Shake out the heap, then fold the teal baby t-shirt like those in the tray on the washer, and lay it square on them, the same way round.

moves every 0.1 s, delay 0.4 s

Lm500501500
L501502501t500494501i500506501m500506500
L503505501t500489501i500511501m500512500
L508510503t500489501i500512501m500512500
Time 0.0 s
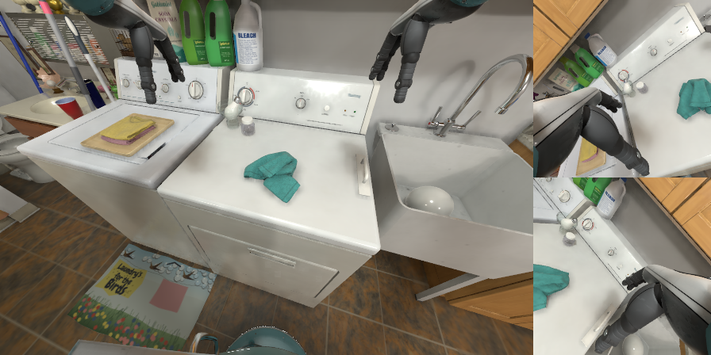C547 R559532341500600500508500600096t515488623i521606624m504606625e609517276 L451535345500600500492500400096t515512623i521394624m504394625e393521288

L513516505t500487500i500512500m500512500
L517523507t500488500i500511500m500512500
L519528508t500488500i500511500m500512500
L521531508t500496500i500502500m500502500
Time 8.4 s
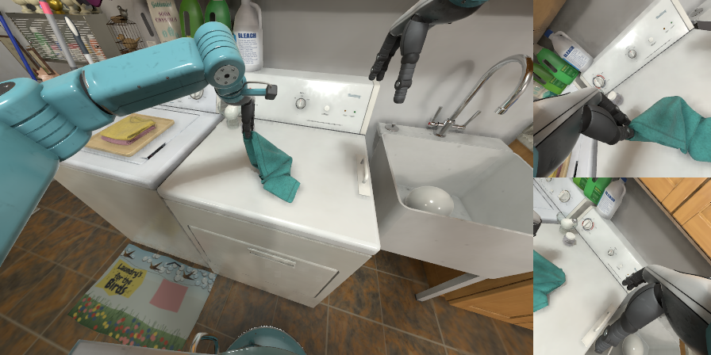C547 R559532341500600500508500600096t515488623i521606624m504606625e609517276 L489567360500600500492500400000t516463625i521449626m505454624e420534306

L505475501
L503479501
L502486500
L501491500
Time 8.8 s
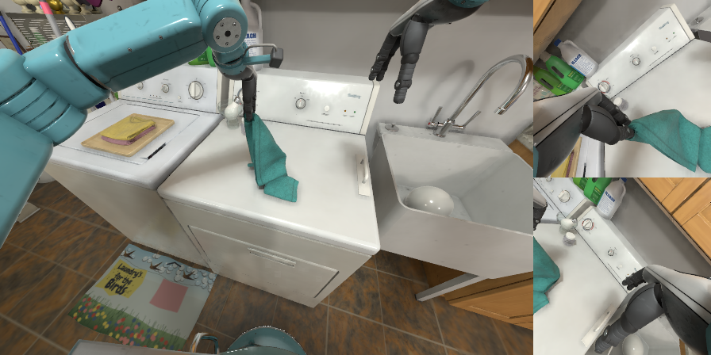C547 R559532341500600500508500600096t515488623i521606624m504606625e609517276 L491555360500600500492500400000t516463625i521449626m505454624e424527305

hold
L500499500
hold
hold
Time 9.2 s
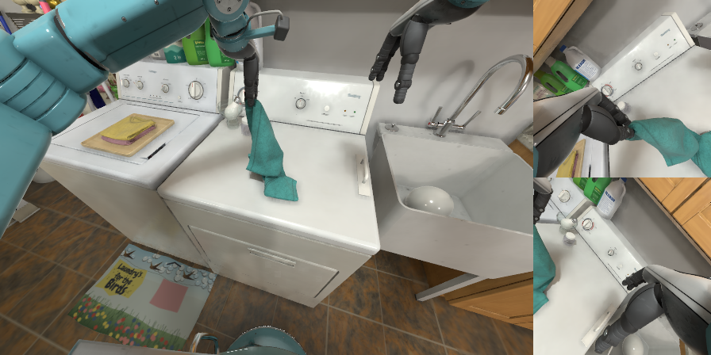C547 R559532341500600500508500600096t515488623i521606624m504606625e609517276 L492547360500600500492500400000t516463625i521449626m505454624e427522305

hold
hold
hold
hold
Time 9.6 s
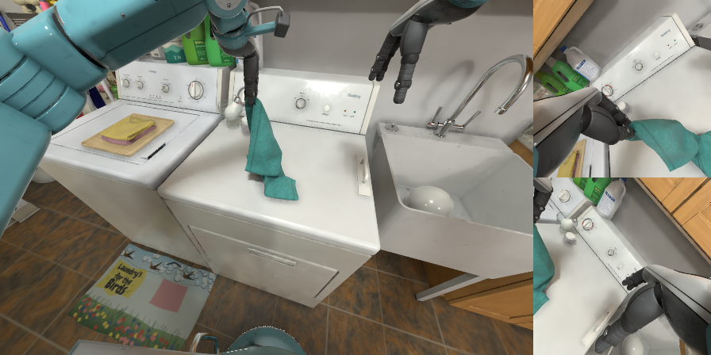C547 R559532341500600500508500600096t515488623i521606624m504606625e609517276 L492546360500600500492500400000t516463625i521449626m505454624e427522305

hold
hold
hold
hold
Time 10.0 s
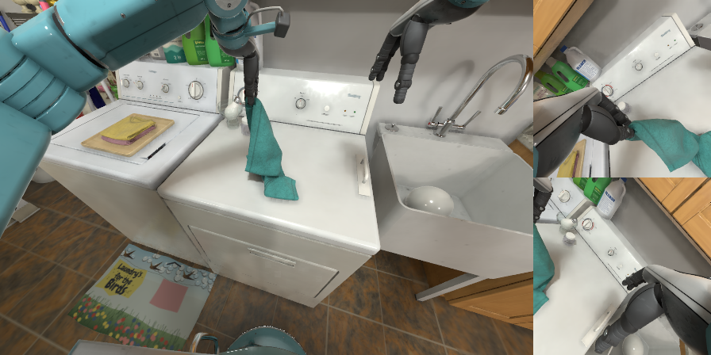C547 R559532341500600500508500600096t515488623i521606624m504606625e609517276 L492546360500600500492500400000t516463625i521449626m505454624e427522305

hold
hold
hold
R499501500t500501501i500499501m500498500 L500502501500501500500
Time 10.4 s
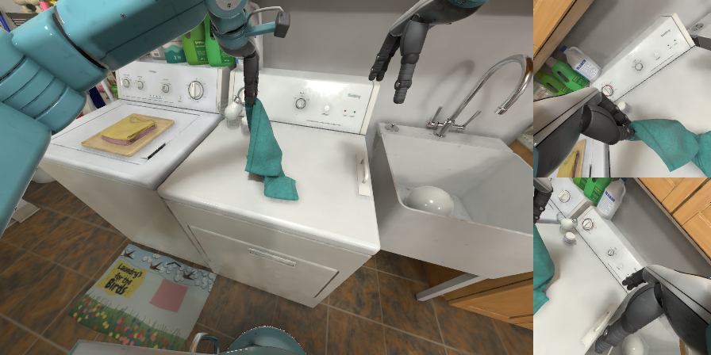C547 R559532341500600500508500600096t515488623i521606624m504606625e609517276 L492546360500600500492500400000t516463625i521449626m505454624e427522305

R498503500t500507501i500493501m500493500 L500505502
R496505500t500511501i500488501m500488500 L498510504500503500500
R495507500t500515501i500486501m500488500 L497515507500504500500
R493510500t500513500i500488500m500488500 L495520509500506500500
R491513500t500512500i500489500m500488500 L494524510500507500500
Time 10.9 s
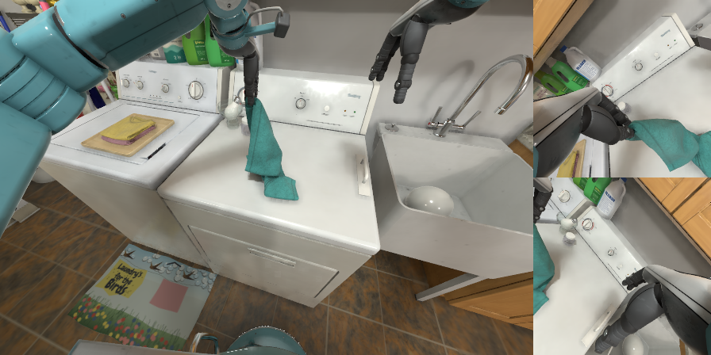C547 R559533341500600500509500600096t515488623i521605624m504606625e609517276 L492547360500600500491500400000t516463625i521449626m505454624e427522305

R490515499t500513500i500490500m500488500 L493526511500508500500
R489515499t500506500i500491500m500489500 L492527512500508500500
R489515499t500504500i500495500m500495500 L492526511500508500500e489514499
R489515500t500503500i500497500m500496500 L491525511500508499500e488512498
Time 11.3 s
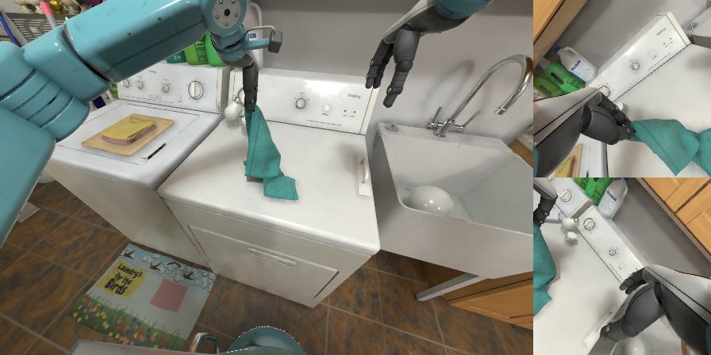C547 R557536341500600500509500600071t515504625i521589626m504592625e609518277 L491553363500600500485500401000t516463625i521449626m505454624e425526306

R490515499t500503500 L490523510500509499500
R489515499t500506499i500494499m500497499 L489521509500509500500
R489516499t500501500i500499500m500499500 L488520508500510500500t503463482
R489515500 L487520508500510500500
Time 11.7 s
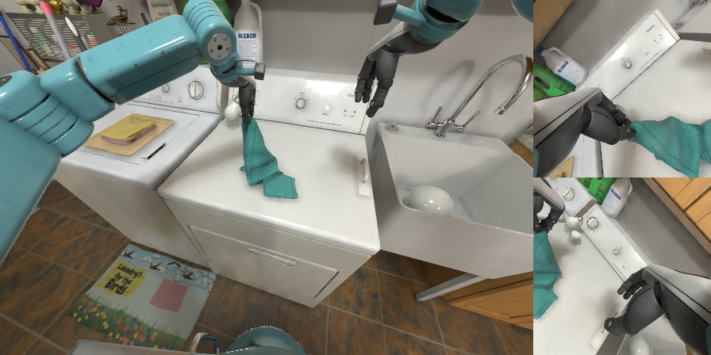C547 R552542340500600500508500600049t515514624i521578626m504578625e608521279 L488564368500600500474500403000t516463625i521449626m505455624e421533306

R489515500m500501500 L486519508501510500500
R489515499 L486519508500510500500
R490515499 L485518508500510500500
R490516499 L485517507500510500500
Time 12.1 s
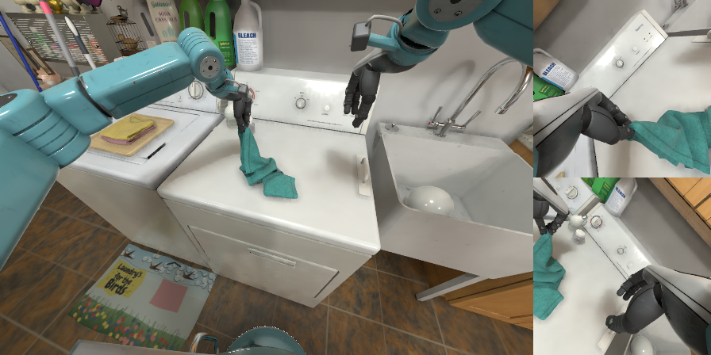C547 R547548340500600500508500600041t515519624i521574625m504576625e606523281 L483573372500600500461500408000t516463625i521449626m505455624e417538305

R489515500e496504504 L484517507500510500500
R489515499e495503504 L483516507500510500500
R489515499e494504505 L482515506500510500500
R489515499e494505505 L481514506500510500500
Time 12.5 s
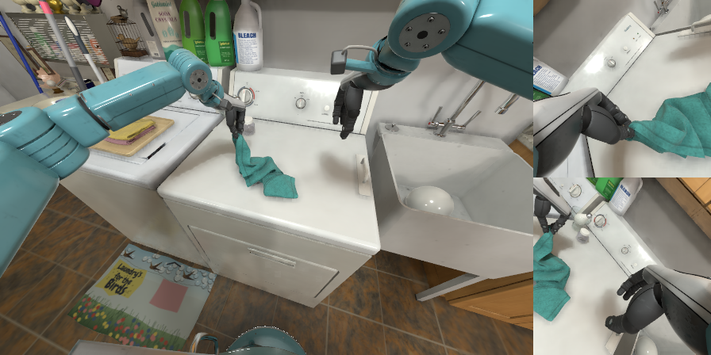C547 R543555340500600500509500600044t515517624i521576626m504576625e604526283 L477581375500600500448500415000t517463625i521449626m505456624e414543304

R490515500 L481513506500509500500
R491513500 L482510505500509500500
R492512499 L485509503500508500500
R494509500 L488506502500506500500
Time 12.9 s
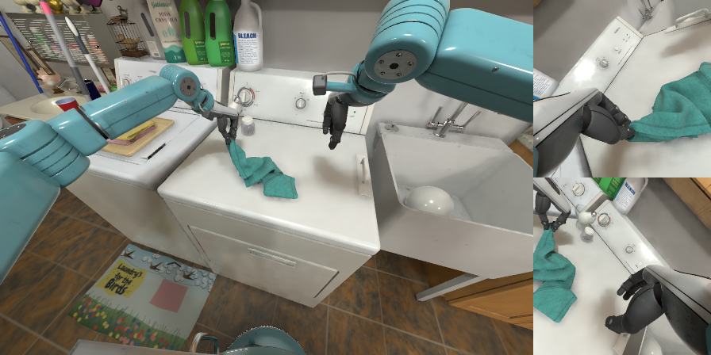C547 R538561339500600500509500600044t515517624i521576626m504576625e602527285 L470588378500600500436500423000t517463625i521448626m505456624e412548303

R496506500 L491504501500504500500
R497504500 L495502501
L498501501500501500500
R500500500
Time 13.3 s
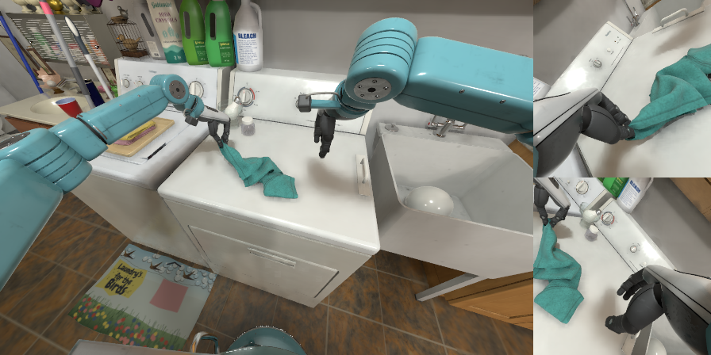C547 R534567339500600500508500600044t515517624i521576626m504576625e600530287 L463593380500600500426500432000t517463625i521448626m505456623e411551302

hold
hold
hold
hold
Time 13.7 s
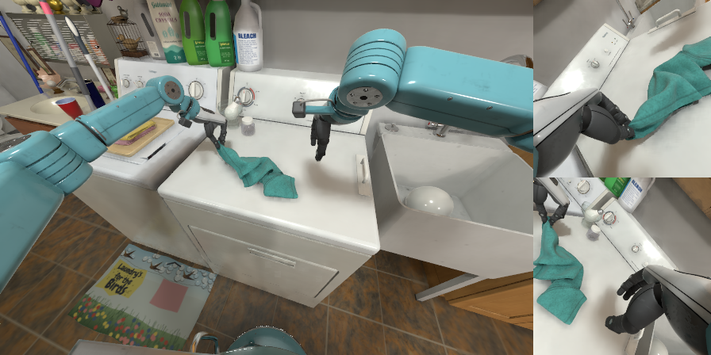C547 R533569339500600500508500600044t515517624i521576626m504576625e599531288 L460594381500600500424500435000t517463625i521448626m505456623e411551302

R498501500t500503500i500498500m500498501 L500500500500501500500
R494502501500501500500t500504499i500497499m500499500 L500500500500502500500
R489504501500503500500t501513498i500491498m500496499 L500500500500504500500
R484505502500504500500t500502500i500498500m500499500 L500500500500506500500
R478507502500505500500t500508499i500495500m500496500 L500500500500507500500
R474509503500506500500t499495501i500504501m500500501 L500500500500507500500
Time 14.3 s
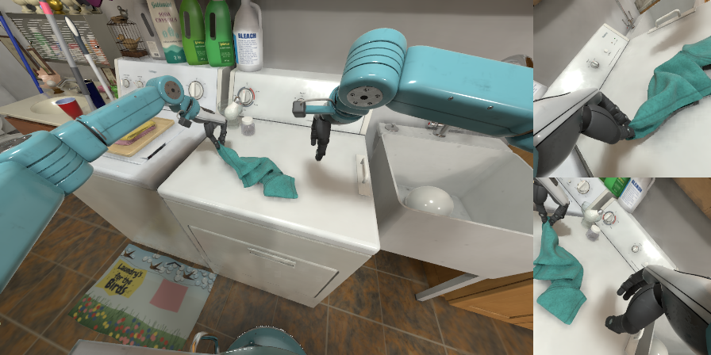C547 R533569339500600500508500600043t515518624i521575626m504576625e599531288 L460594381500600500423500436000t517463625i521448626m505456623e411551302

R472512504500507500500 L500500499500508500500
R472513504500507500500m500501500e468501511 L500500500500508500500
R472514503500507500500 L500500500500507500500
R473514504501507500500 L500499500500507500500m500506496
